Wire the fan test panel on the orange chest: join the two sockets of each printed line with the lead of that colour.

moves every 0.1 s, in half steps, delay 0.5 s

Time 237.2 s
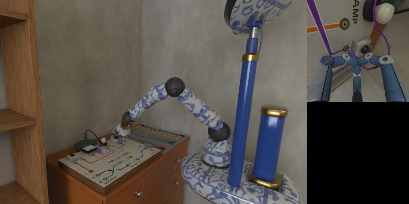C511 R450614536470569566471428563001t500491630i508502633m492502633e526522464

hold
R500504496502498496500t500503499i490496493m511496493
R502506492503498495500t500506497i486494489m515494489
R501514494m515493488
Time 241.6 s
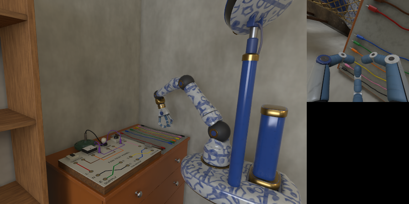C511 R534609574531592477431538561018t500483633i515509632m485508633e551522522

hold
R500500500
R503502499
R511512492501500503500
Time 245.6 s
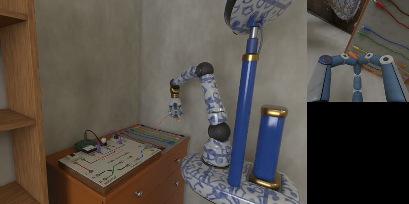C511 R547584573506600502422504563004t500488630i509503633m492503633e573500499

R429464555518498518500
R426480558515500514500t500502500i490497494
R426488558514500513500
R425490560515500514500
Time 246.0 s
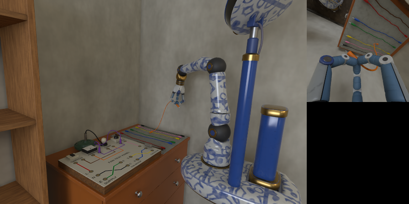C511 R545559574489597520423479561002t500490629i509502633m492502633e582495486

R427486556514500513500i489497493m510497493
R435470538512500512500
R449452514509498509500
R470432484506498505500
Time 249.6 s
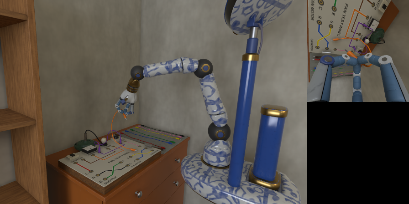C511 R459564494467589532434454559001t500491630i508502634m492502634e560499476

R427586496511502514500
R444588511509502513500
R459586520508500511500
R472572522506500507500
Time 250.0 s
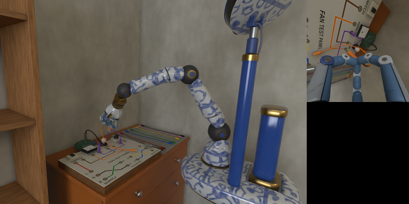C511 R438581489458580542442440555001t500491630i508502634m492502634e542508472

R482556518505500504500
R491530514
R497508505
hold
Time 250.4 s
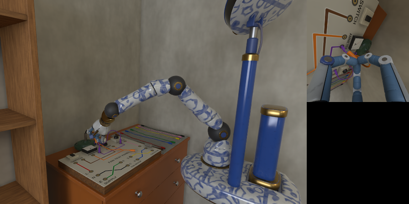C511 R422599488452572549449431552001t500491630i508502634m492502634e527522466

hold
hold
hold
R494506504504498497500
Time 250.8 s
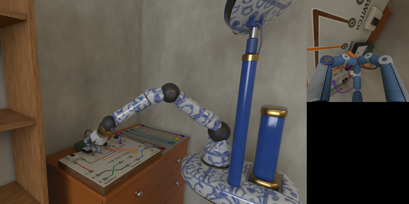C511 R418611491450569552451428549001t500491630i508502634m492502634e521529464

R490512506506498492500
R493514506505500494500
R498512504
R500510504
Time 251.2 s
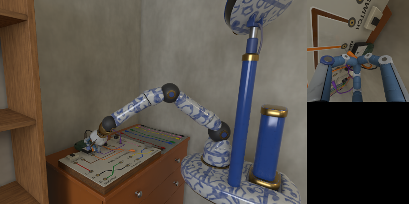C511 R418611492449569552451428549001t500491630i508502634m492502634e521529464

R499508506
R499508506
R501508503
hold
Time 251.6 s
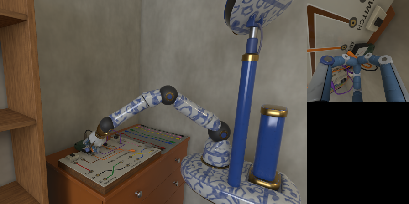C511 R416613493452569554448428547001t500491630i508502634m492502634e519532464

hold
hold
hold
hold
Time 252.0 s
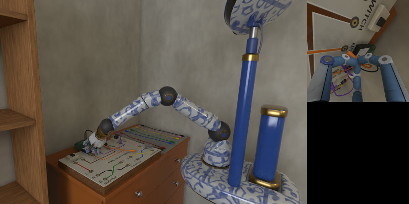C511 R416615494452569554449428546001t500491630i508502634m492502634e518533464

hold
hold
hold
hold
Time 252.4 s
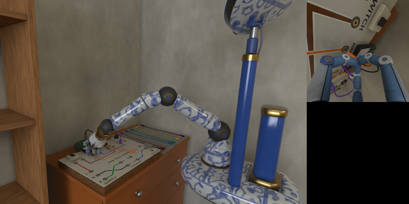C511 R416615494452569554448428546001t500491629i508502635m492503634e518533464

hold
hold
hold
hold
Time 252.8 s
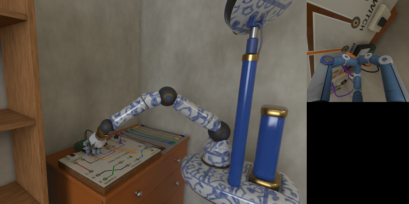C511 R416615494452569554448428546001t500491629i508502635m492503634e518533464

hold
hold
hold
hold
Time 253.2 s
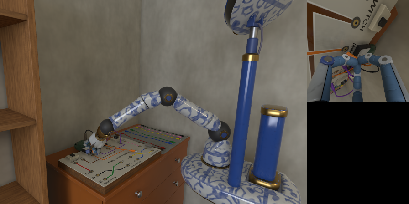C511 R416615494452569554448428546001t500491629i509502635m492503634e518533464

hold
hold
hold
hold
R506504492501500498500t500503499i487495490m512495490
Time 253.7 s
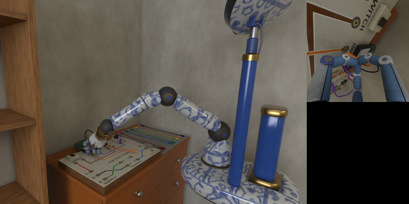C511 R416615494452569554448428546001t500491629i509502635m492503635e518533464

R512506484504500497500t500506497i483493486m516492486
R510512487m517492486
R505518494
R501522498t500505498i482492485
R500520500
R500512500
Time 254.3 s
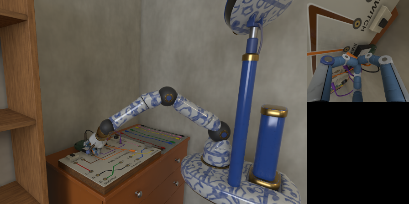C511 R417615493452569554448428546001t500492629i509502635m492503634e518533464

Rt500506497m513491488
R499500502
hold
hold
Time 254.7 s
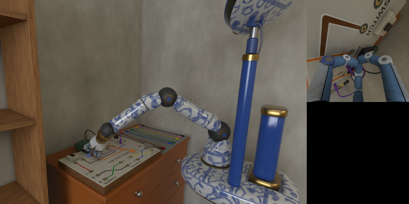C511 R418619491453569555447428545000t500492629i508502635m496504633e518534462

hold
hold
Rt500503499i487495490m508493492
Rt500499501i493498495m503496497
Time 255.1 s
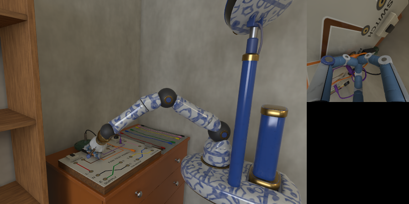C511 R418620491453569555448428545000t500492630i508502634m497503633e517535462

Rt500498502i494499496m502497498
hold
Rm502498497
Rt500500501
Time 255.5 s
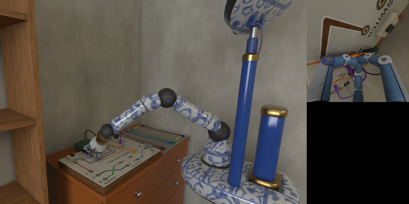C511 R418620491453569555448428545000t500492630i508501635m497503633e517535462

R500496500t500499501i495499496m502498497
R500490500t500497501i500502497m497501498
R503484499t500494501i506505498m492504499
R504484495t500494501i508506499m490506500
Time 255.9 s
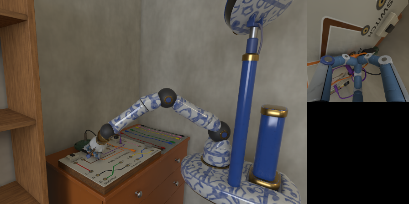C511 R418620491453569555448428545000t500491631i508502635m495503633e517535462

R510482489t500496501
R518472482t500498501i504503501m496503501
R524460483494500493500
R528452491487500485500i500501500m501500500
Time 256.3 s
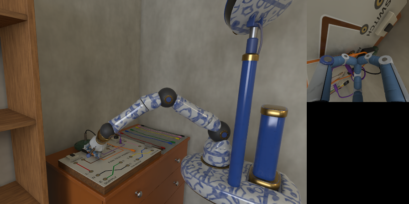C511 R418619491453569555448428545002t500489631i508503633m493503632e517535462

R529452505480502477500
R525458512477502474500
R524462516475500473500
R524464516474500472500
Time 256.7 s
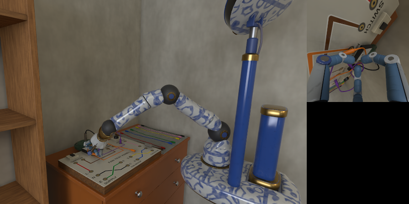C511 R421613488453569554447428545018t500484632i515508632m485509633e520531461

R525466518474500470500
R526472519474498470500
R532482522474498470500
R538494527474496470500
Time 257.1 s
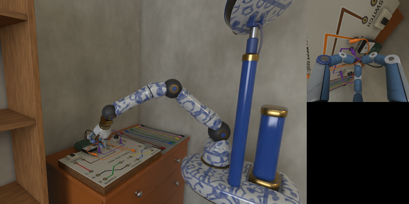C511 R427604489466583543437445555018t500483633i515508632m485508632e524524470

R544506530474494470500
R547514531475492473500
R549520532475492473500
R551522533475492473500
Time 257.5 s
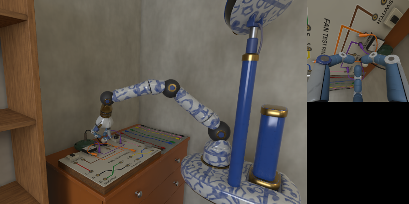C511 R434598492485595526427471562018t500483633i515509632m486508632e524525480

R551524533475492473500
R554528535474490472500
R558538536474492475500
R560550537477496478500
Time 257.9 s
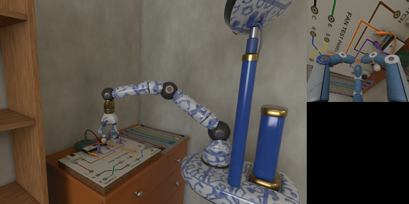C511 R444600498504600507421499561018t500483633i515509632m486508632e522529489

R556550531482496482500
R540538523488498488500
R524522514493498492500
R511510505
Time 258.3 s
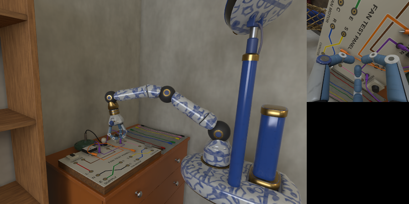C511 R456605505524596489419526553018t500483633i515509632m486508632e521535498

hold
hold
R509510495499502497500
R519524489498504495500
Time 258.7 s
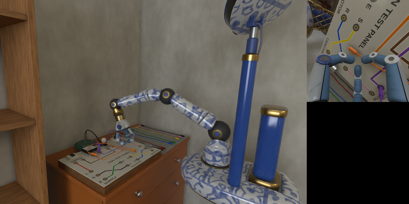C511 R467615510535591478422541547018t500483633i515509632m486508632e522540507

R521534488496504494500
R519538489498502495500e500512513
R510534494e499512511
R504524497
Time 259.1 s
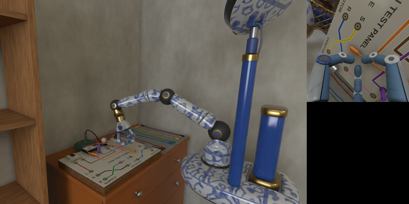C511 R468616510536591478422542546018t500483633i515509632m486508632e522540507

R500512500
R500510500t500502501i498499501m502499501
Rt500504501i496498501m504498501
hold
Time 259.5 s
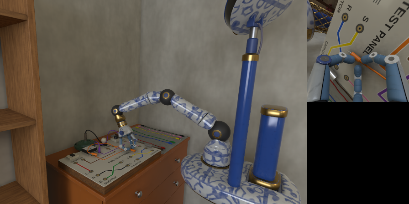C511 R472623508540588476425547547018t500483633i515509632m486508632e523541509

Ri496498500m504498500
Ri495498500m500500499
hold
Rt500499500i498499498m502499498
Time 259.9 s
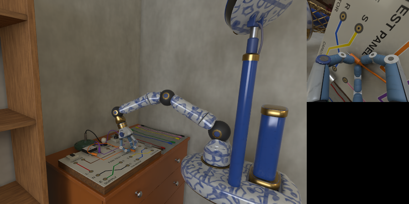C511 R472625508540589476425546547016t500483631i514507632m487507632e522542510

Rt500502499i496498496m506497497
Ri495497496
Ri494498496m507497497
Rt500504500i493497496m507496496
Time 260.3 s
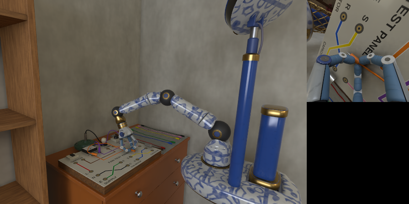C511 R472625508540588476425547547011t500484632i510506634m488506633e522542510

Rt500503500i493497495m508496495
hold
hold
R500480500
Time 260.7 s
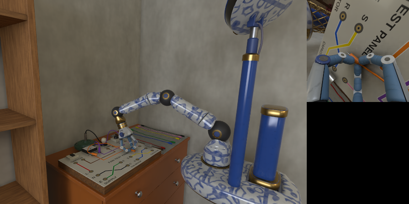C511 R472625508540589476425547547010t500484630i510505632m489506632e522542510

R499450497501502503500
R502422490505502513500t500502501i493498496m507498496
R508406484508502521500
R512398479508502526500
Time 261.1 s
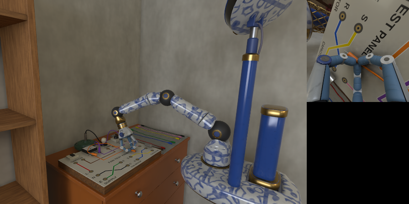C511 R472625508540589476425546547006t500487628i509503631m491503631e522542510

R511392477508502530500t500502500i492497495m508497495
R511392477510502531500
R512392475510502531500
R510394474508502530500
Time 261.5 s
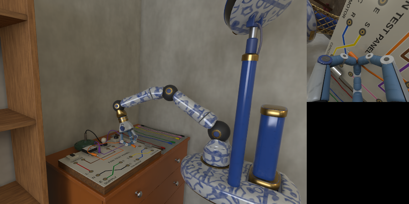C511 R472613506533592478423540549005t500487630i509503632m491504632e526535508

R512394475508502530500t500503499
R511394477510502531500
R509394476510502531500
R499396473510502531500i491497495m509497495
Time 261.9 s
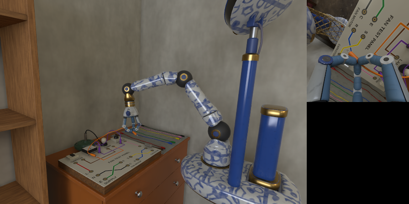C511 R474590501511598484417518553005t500488630i509504632m491504632e543513501

R489404472509502533500
R465418470507500532500
R445436472509500528500t500501500i490497494
R425458476508502526500m509497494
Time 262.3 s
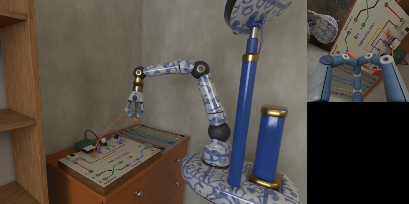C511 R476566496487599492416493554002t500490629i509503632m492503632e562500490

R418474477507502523500
R415482477505502522500t500502500
R415488477504500520500
R415490477504500520500m510497494
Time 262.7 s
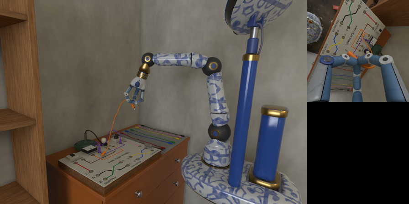C511 R470546490463593498421470554002t500490629i509502633m492502633e573496480

R419488479506502520500
R436476485505502518500
R460462492504500515500
R500446504
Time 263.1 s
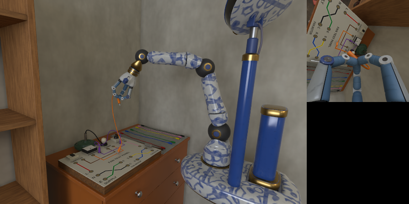C511 R452540485449586503428455553002t500491630i508502633m491502633e566498482

R536436513
R558434519501500498500
R567440523501502494500
R577460525502502481500
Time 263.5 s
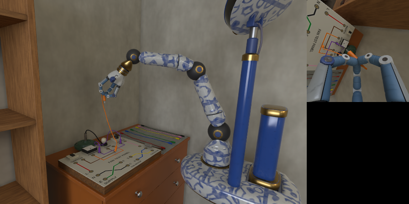C511 R437535481439579507435445552002t500491630i508502633m492502633e555502483

R590480530503502470500
R595490534502502463500
R596494535503502461500
R594506536503502466500
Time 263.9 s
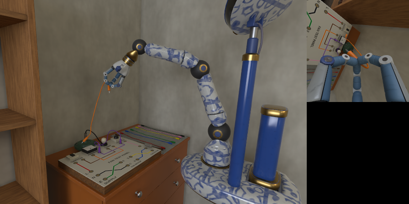C511 R445522484437578507436443551002t500491630i508502633m492502633e560500482

R592518530502502472500
R585534527501502480500
R573548524501502489500
R556564522502502496500
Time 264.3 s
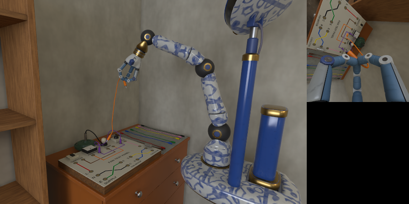C511 R465517490455589509426457551002t500491630i508502633m492502633e565498481

R533574518504504500500
R490580511507506503500
R448582502510506507500
R427580494512508508500
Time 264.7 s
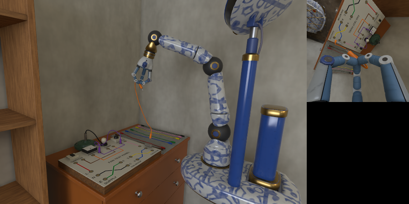C511 R484523497470595511420469552002t500491630i508502633m492502633e574495478

R423578490511508510500
R421574485510508511500
R417572478512506512500
R416568476512506512500e430520535
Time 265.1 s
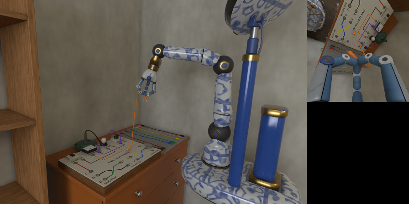C511 R487539500469594516423465553002t500491630i508502633m492502633e584494471

R413566474512508512500
R413566474511508514500
R415568473511506514500
R415566473511506514500
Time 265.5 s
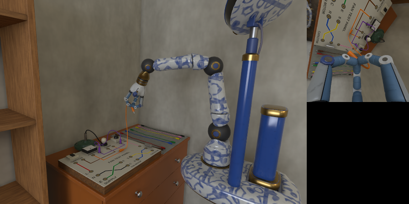C511 R470556498464590526428456554002t500491630i508502633m492502633e575495477

R415566475512508512500
R415568475511508514500
R415570477511506514500
R426574487511504514500
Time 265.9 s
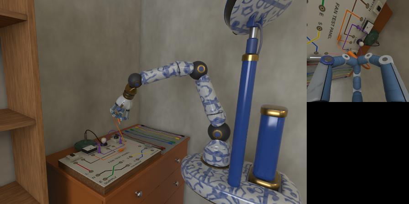C511 R451571494459584536435446554001t500491630i508502633m492502633e558501483

R439578498510504511500
R454580509506504510500
R465580519506502507500
R475566519504502506500e468542502
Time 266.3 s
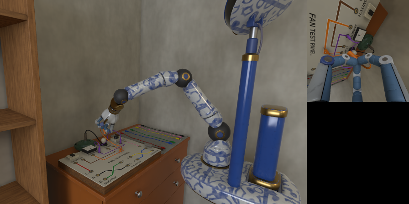C511 R433585489455577545443436553001t500491630i508502633m492502633e538511481

R484548515
R492524507501500503500
R497508501
hold
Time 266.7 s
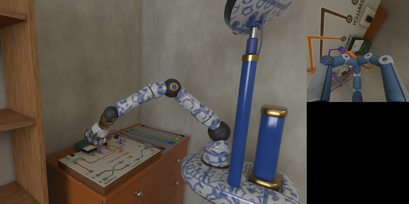C511 R420602490451571551449430550001t500491630i508502633m492502633e524524476

hold
R501508498
R501518498
R498518504
